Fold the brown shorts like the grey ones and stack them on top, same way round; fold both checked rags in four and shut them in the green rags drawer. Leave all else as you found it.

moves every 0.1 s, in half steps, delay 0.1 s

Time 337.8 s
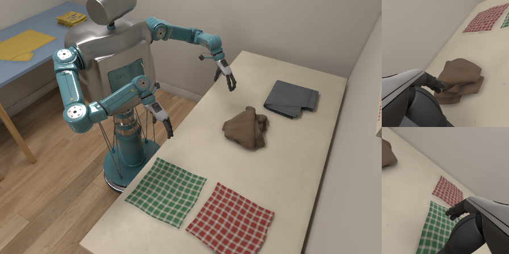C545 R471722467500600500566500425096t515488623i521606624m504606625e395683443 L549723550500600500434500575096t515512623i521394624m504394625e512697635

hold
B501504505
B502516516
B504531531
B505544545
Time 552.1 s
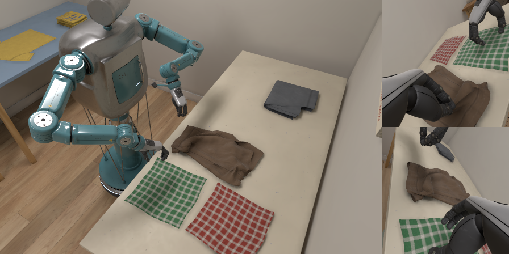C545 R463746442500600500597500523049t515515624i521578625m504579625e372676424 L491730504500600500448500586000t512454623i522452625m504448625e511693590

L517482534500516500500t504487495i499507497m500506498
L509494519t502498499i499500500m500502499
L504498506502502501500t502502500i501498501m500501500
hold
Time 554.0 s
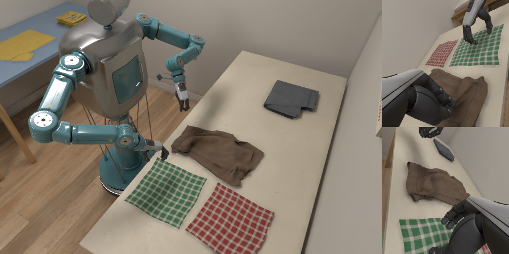C545 R463746442500600500597500523049t515515624i521578625m504579625e372676424 L493730506500600500460500592005t513464624i523445627m504442626e512691596

L487534461498528499500i500481501m500487500
L486536458498530499500i499490498m500493499
L486536458499530502500t501502500i499495498
L488538459499528502500i499499498
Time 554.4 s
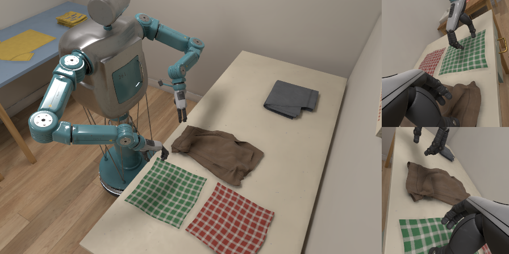C545 R463746442500600500597500523049t515515624i521578625m504579625e372676424 L491737499500600500478500597037t513480624i523428627m504429625e511693592

L487536461500528500500e495502469
L487536461500530500500
L489534462498530499500t501499500i499500500
L490534465498530499500
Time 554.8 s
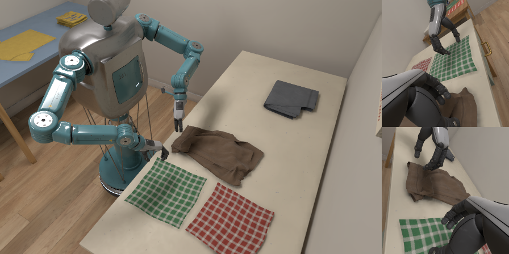C545 R463746442500600500597500523049t515515624i521578625m504579625e372676424 L488744490500600500499500600038t514480624i522427626m504428625e509694585

L490534465500530500500
L490534465500528500500
L491536467498528499500
L492542474498530499500
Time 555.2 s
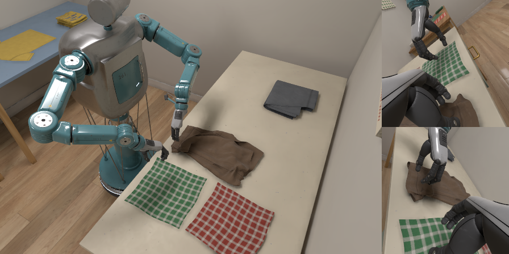C545 R463746442500600500597500523049t515515624i521578625m504579625e372676424 L486753482500600500524500597037t515479624i521427626m504428625e505696575

L493546477500526500500
L494550480500516500500
L496550485
L498544495500502500500
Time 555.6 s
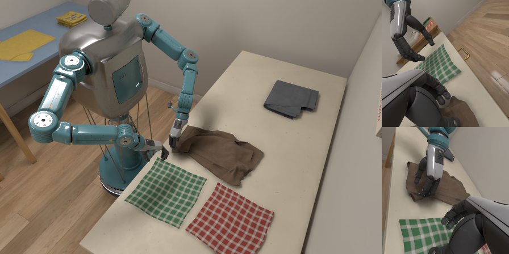C545 R463746442500600500597500523049t515515624i521578625m504579625e372676424 L484763477500600500536500593037t515479624i521427626m504428625e500700569

L500532500
L500516500
hold
Lm501499500
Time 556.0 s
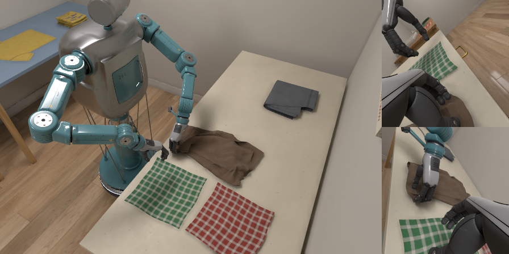C545 R463746442500600500597500523049t515515624i521578625m504579625e372676424 L484767477500600500536500593037t515479624i521428625m504428625e499702568

hold
Lt501496500i500505500m500504500
Lt500495500
Li500505500
Lt500496500i500506500m500504500
Lt500496500i500506500m500504500
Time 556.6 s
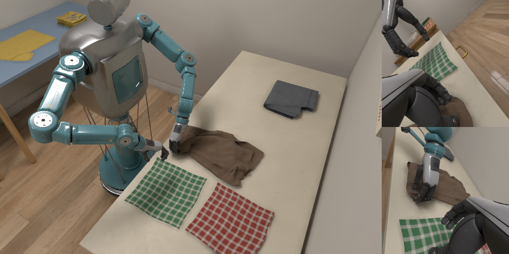C545 R463746442500600500597500523049t515515624i521578625m504579625e372676424 L484767477500600500536501593028t515476624i521432626m504432625e499702568

Lt501496500i500506500m500504500
Lt501495500i500506500m500504500
Lt501495500i500506500m500504500
Lt500495500i500507499m500504500
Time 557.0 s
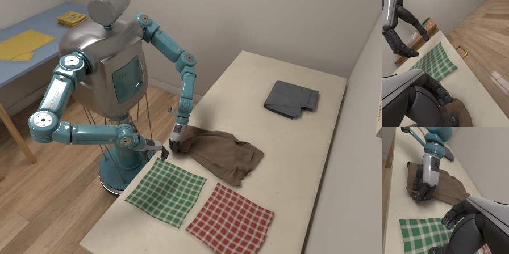C545 R463746442500600500597500523049t515515624i521578625m504579625e372676424 L484767477500600499536501593019t515472625i521439626m504437625e499702568

Lt500495500i500507499m500505500
Lt500494500i500507500
Lt500494500i500505500m500505500
Lt500493499i500506499m500505500
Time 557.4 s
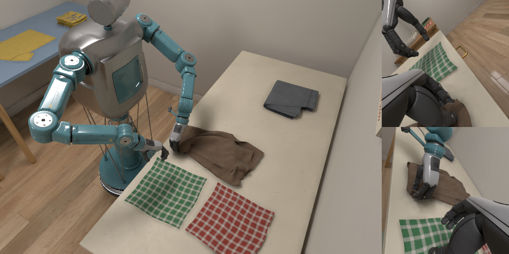C545 R463745442500600500597500523049t515515624i521578625m504579625e372676424 L484767477500600500536500593011t515469625i521445626m504441625e499702568

Lt501492499i500507498m500505500
Lt501496499i500506499m500505500
Lm500505500
Lt501498499i500504499m500505500
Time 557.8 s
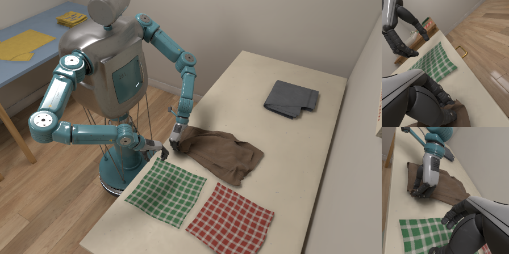C545 R463745442500600500597500523049t515515624i521578625m504579625e372676424 L484767477500600500536500593004t514467625i521449626m504447626e499702568

Lm500506500
Lt502487497i499506498m500503498
Lt503475492i498514494m501506496
Lt504465485i497520490m501510494
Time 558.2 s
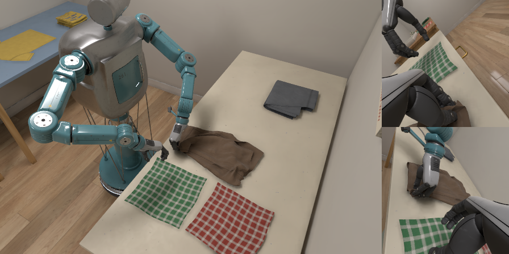C545 R463746442500600500597500523049t515515624i521578625m504579625e372676424 L484767477500600500536500593002t514467625i521451625m504450626e499702568

Lt505465484i498521489
Lm501510494
hold
hold
hold
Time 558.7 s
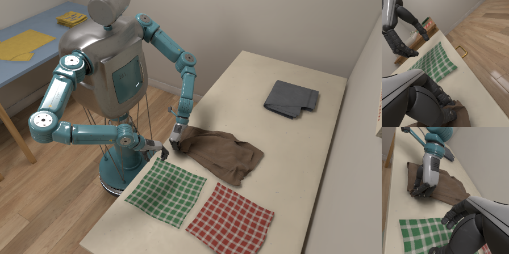C545 R463745442500600500597500523049t515515624i521578625m504579625e372676424 L484767477500600500536500593000t514466625i521451625m503450625e499702568

L501492507500498500500
L502474514e519482516
L502450521500494500500
L503434528500492500500
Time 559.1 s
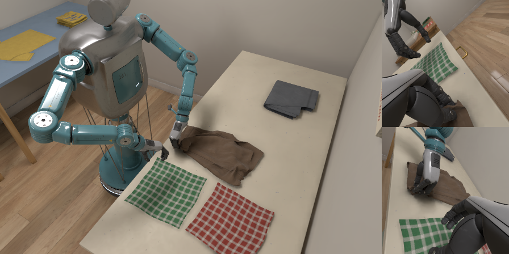C545 R463745442500600500597500523049t515515624i521578625m504579625e372676424 L485763479500600500535500594000t514466625i521451625m504451625e500701570

L506432536500492500500
L508436539500492500500
L510438540502492501500
L510442544502490501500
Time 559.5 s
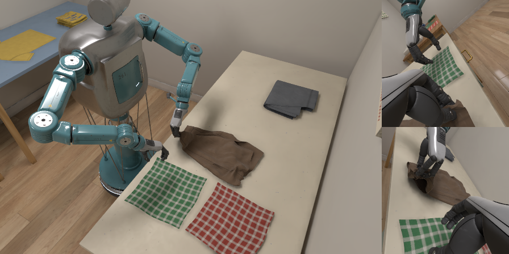C545 R463746442500600500597500523049t515515624i521578625m504579625e372676424 L486747488500600500528500596000t514466625i521451625m503450625e509693580

L513444548500488500500
L514448551500486500500
L517452554501486503500
L519458555501486503500e516472556
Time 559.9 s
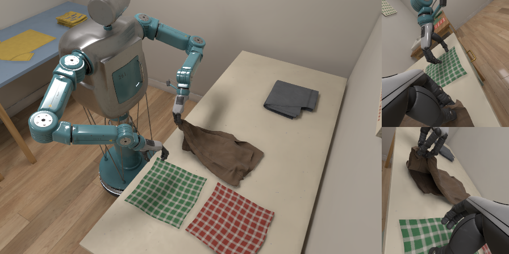C545 R463746442500600500597500523049t515515624i521578625m504579625e372676424 L489736498500600499519501598000t514466625i521451625m503450625e513688592

L519470549502490501500
L516482536500492500500
L509492519
hold
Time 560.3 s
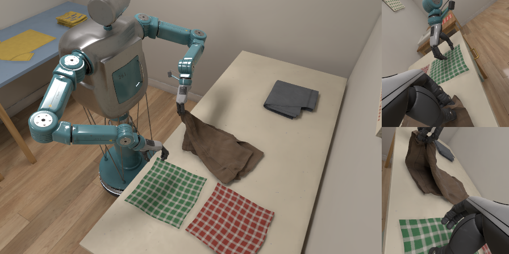C545 R463746442500600500597500523049t515515624i521578625m504579625e372676424 L492732506500600499512501599000t514466625i522451625m503450625e515685600

hold
L500500500503500499500
L500500500
L500500500500500500500
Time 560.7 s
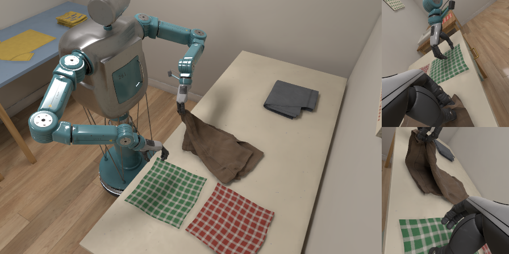C545 R463746442500600500597500523049t515515624i521578625m504579625e372676424 L492732506500600500513500599000t514466625i522451625m503450625e515685600

hold
hold
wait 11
R510502511499504502500
R524506524498508504500
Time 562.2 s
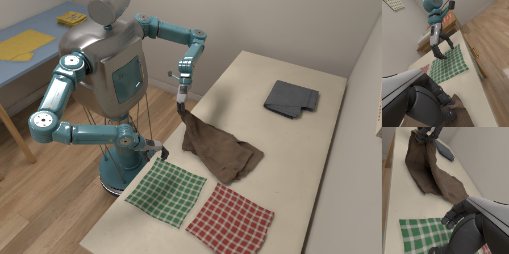C545 R463746442500600500597500523049t515515624i521578625m504579625e373676424 L492732506500600500513500599000t514466625i522451625m503450625e515685600

R540510538499514506500 L500500500
R548512549499518506500
R553514553498520508500
R554514556498520508500e576522511
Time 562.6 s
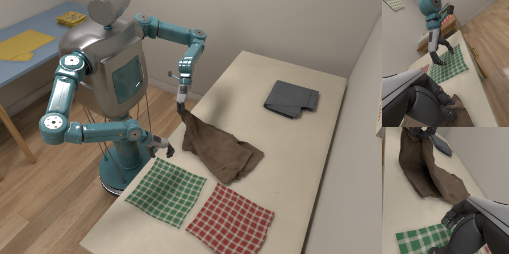C545 R470748449496600500599504514049t515515624i521578625m504579625e381679424 L492732506500600500513500599000t514466625i522451625m503450625e515685600

R552514555498520508500e581516515
R551514552498520508500e578520521
R551518552500518509500e577524529
R548522553501518512500e577524533
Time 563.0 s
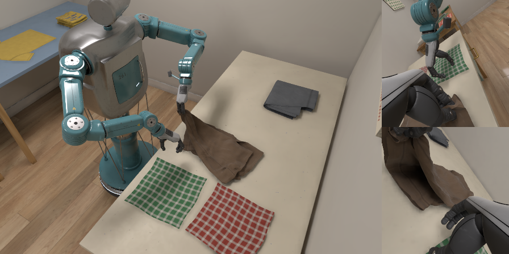C545 R482751462489599500599511498049t515515624i521578625m504579625e403685429 L492732506500600500513500599000t514466625i522451625m503450625e515685600

R544528549501518512500e575522539
R539534544501516512500
R534540540501512507500
R528544535500506504500
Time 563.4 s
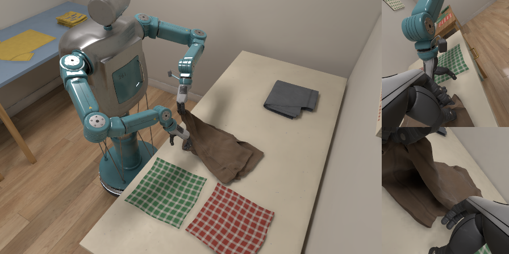C545 R490756472481598502597519487049t515515624i521578625m504579625e414689435 L492732506500600500513500599000t514466625i522451625m503450625e515685600

R519542522
R508538510
R503522503
hold
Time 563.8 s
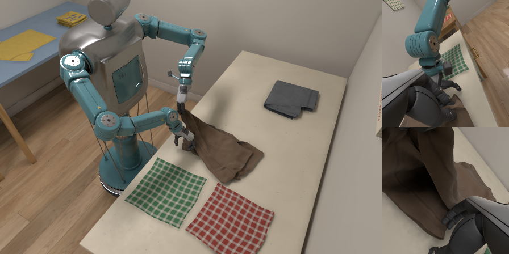C545 R494765477479598503597521484048t515515624i521577625m504578625e420694442 L492732506500600500513500599000t514466625i522451625m503450625e515685600

Ri501502500
R497504501
Ri501503500m500502500
R497504501m500502501
Ri501503501
R493504501
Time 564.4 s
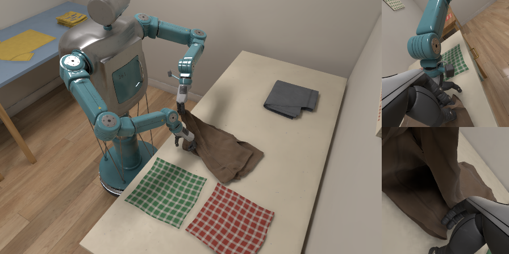C545 R494766477480598503597520484048t515515624i521578625m504578625e420694442 L492732506500600500513500599000t514466625i522451625m503450625e514685600

R488504503502502501500i501503501
R480506506501504503500
R474506508499504502500i500502500m500501500
R470506508499504502500
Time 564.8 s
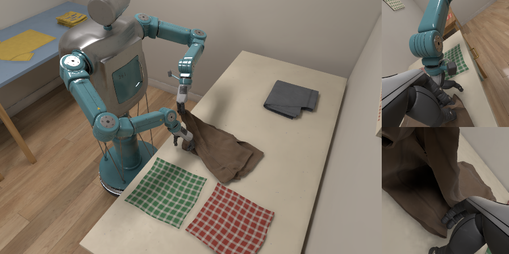C545 R492765478481598503596519482050t515515624i522581626m504580626e418695441 L492732506500600500513500599000t514466625i522451625m503450625e515685600

R471506506501506503500i500499500
R471508506501506503500m500499500
R470508508501506503500i500497500
R470508508500506504500
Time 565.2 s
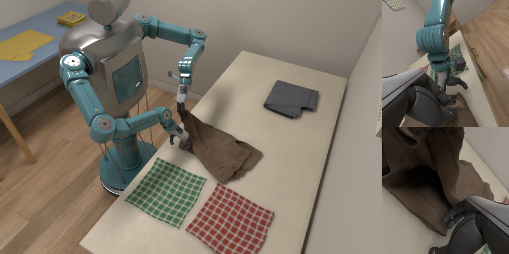C545 R487765480482598504596519478051t515515624i521582626m504580626e415696439 L492732506500600500513500599000t514466625i522451625m503450625e515685600

R470508508500504504500i500496500m500499500e492500494
R469508510500504504500
R471506511501506503500i500496500m500499500
R471506511501506503500i500496500
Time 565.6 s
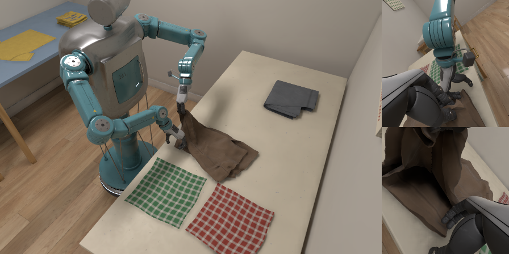C545 R482765482482598505595519474050t515515624i521580626m504579626e413697438 L492732506500600500513500599000t514466625i522451625m503450625e515685600

R471506511500506504500
R476506509500504504500
R481506507i500497499
R488506503501502503500m500500499
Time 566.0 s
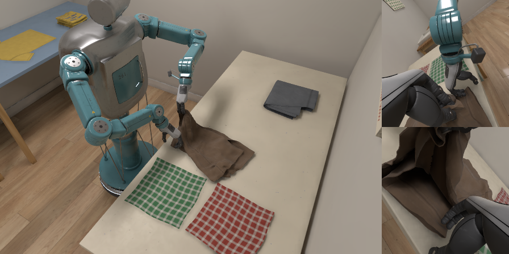C545 R478765483481598506594519471049t515515624i521579625m504579626e411697438 L492732506500600500513500599000t514466625i522451625m503450625e515685600

hold
Ri499498500
hold
R496504500i499499501m499500501
R496502500i500499501
R495492497 L503502499
R493478492 L504502495
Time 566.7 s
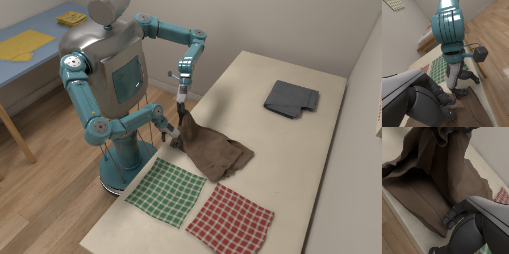C545 R477765484481598506594520471048t515515624i521578625m504578625e411698438 L492732506500600500513500599000t514466625i522451625m503450625e515685600

R489466477500496500500i500499500m501500500 L511506490
R486462463500490496500i500501500 L516510485
R482464454499482493500i500502500 L519514482
R479466451498478490500e446460464 L521516479
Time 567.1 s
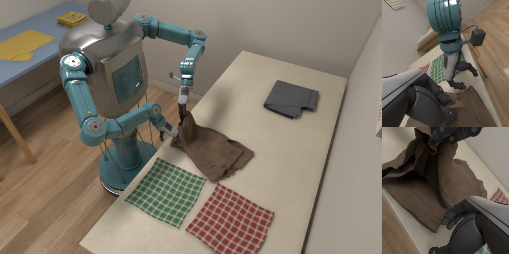C545 R475760479482598505595519474048t515515624i521577626m504578625e407694434 L495733505500600500513500599000t514466625i522451625m503450625e514685599

R479470446499478488500 L522518477
R479474442499478488500 L518520475
R478478439499476488500 L517522473
R478480439499476488500 L515524472
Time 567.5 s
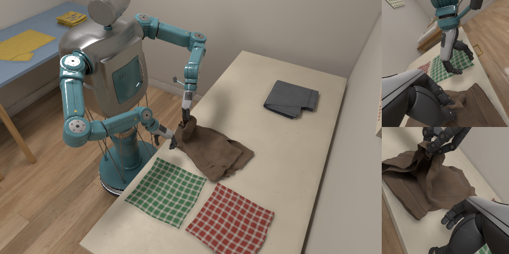C545 R471753468489599502599511489049t515515624i521579626m504578625e394686427 L499737500500600500513500599000t514466625i522451625m503450625e514687595

R475482440499478488500 L512528470
R477484441500480491500 L508530468
R481488450500484491500 L504528471
R486492463501488494500 L501522478
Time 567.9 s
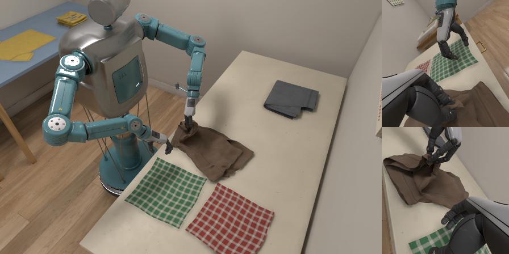C545 R466749453498600500600502508049t515515624i521579626m504578625e377679424 L502743493500600500513500599000t514466625i522451625m503450625e511690587

R491496481 L501512489
R498498495500498500500
hold
hold
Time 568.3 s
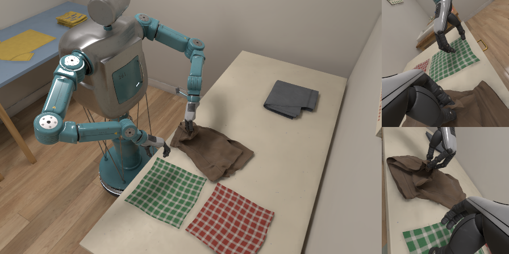C545 R464748450500600500599500512049t515515624i521579626m504578625e375678424 L502745490500600500513500599000t514466625i522451625m503450625e511691586

hold
L497506497
L493516490
L490526484
L487530481
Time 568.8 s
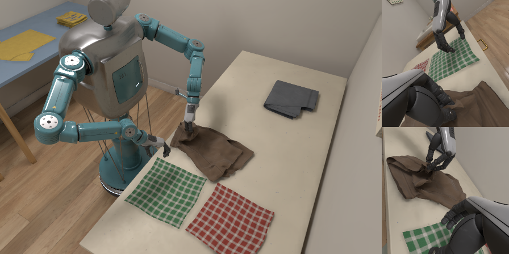C545 R464748450500600500599500512049t515515624i521579626m504578625e375678424 L501749489500600500513500599000t514466625i522451625m503450625e510693584

L482532481
L482532483
L477532487500502500500
L476528489500504500500e491508485
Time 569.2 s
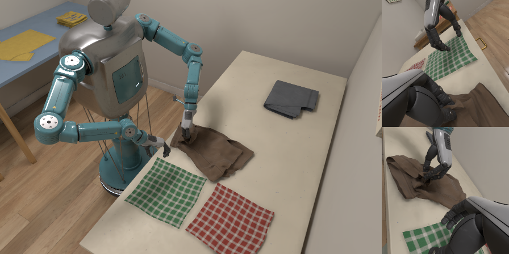C545 R464748450500600500599500512049t515515624i521579626m504578625e375678424 L497755485500600500513500599000t514466625i522451625m503450625e508696580

L474528495500504500500
L470526497500504500500
L466524502498506499500
L469522505498506499500
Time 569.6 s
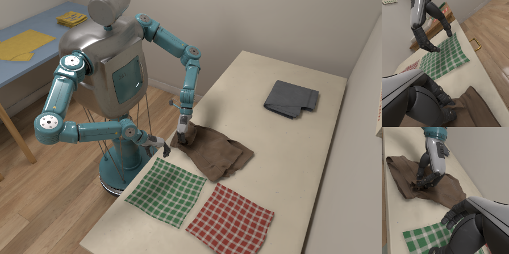C545 R464748450500600500599500512049t515515624i521579626m504578625e375678424 L491760484500600500516500599000t514466625i522451625m503450625e505698578

L474520508500506500500
L481514509
L489506504
hold
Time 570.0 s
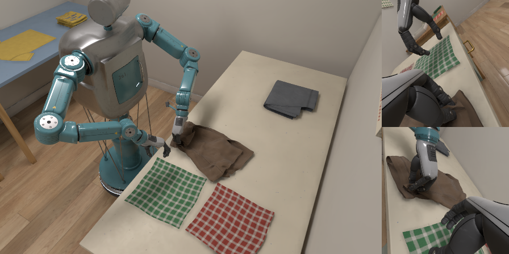C545 R464748450500600500599500512049t515515624i521579626m504578625e375678424 L486764486500600500519500598000t514466625i522451625m503450625e504701579

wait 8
L496502500500502500500
L491502500500504500500
L487502500500506500500
L485502500500506500500
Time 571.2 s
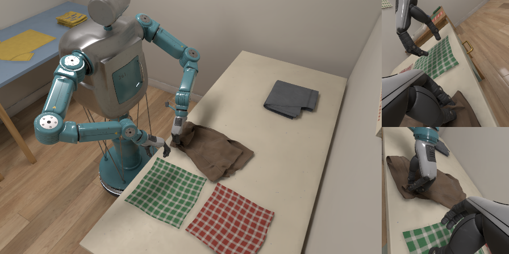C545 R464748450500600500599500512049t515515624i521579626m504578625e375678424 L485764486500600500521500598000t514466625i522451625m503450625e504701578

L487506500500506500500
L489510499
L494510499
L496508500
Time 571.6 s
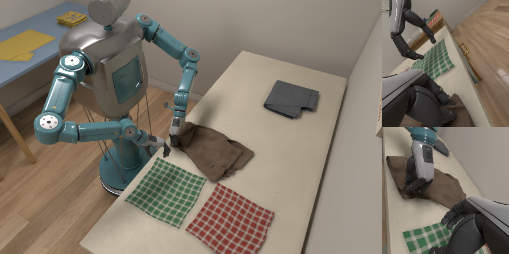C545 R464748450500600500599500512049t515515624i521579626m504578625e375678424 L483765485500600500524500597000t514466625i522451625m504451625e503702578

L497506501
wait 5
Lt504469487i497519491m501507496
Lt503484494i499503498m501497499
Lt501504499i500486500m501488500
